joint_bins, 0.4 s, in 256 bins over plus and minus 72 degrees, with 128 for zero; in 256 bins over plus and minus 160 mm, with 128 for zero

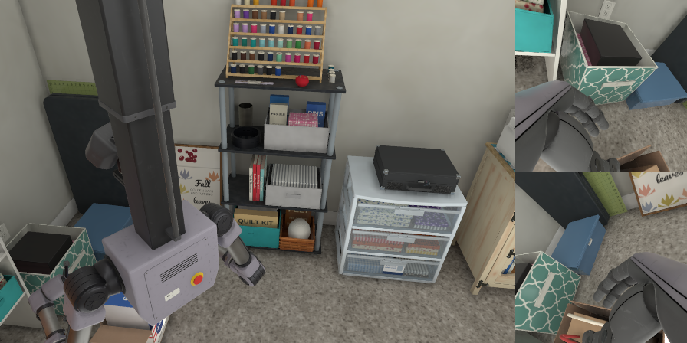R joints -15 21 111 -141 44 -109, 442 -154 414, 38 82 -43, 73 -55 -41, 38, tips 15 20 124, 23 73 126, 5 74 125, -13 74 122, -34 74 110. L joints 2 19 102 -141 61 -121, 504 158 424, 20 -78 -59, -79 -48 38, 38, tips 15 -21 124, 23 -73 125, 5 -74 125, -13 -74 121, -34 -74 110. Torso joints 8. Base. Camera -775 340 1679, 61 -57 -55, -68 -74 1

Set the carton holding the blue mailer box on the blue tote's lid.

128 128 128 128 128 128 101 128 128 128 128 128 128 128 128 128 128 128 128 128 128 128 128 128 128 128 128 128 102 128 128 128 128 128 128 128 128 128 128 128 128 128 128 128 128 83 138 128
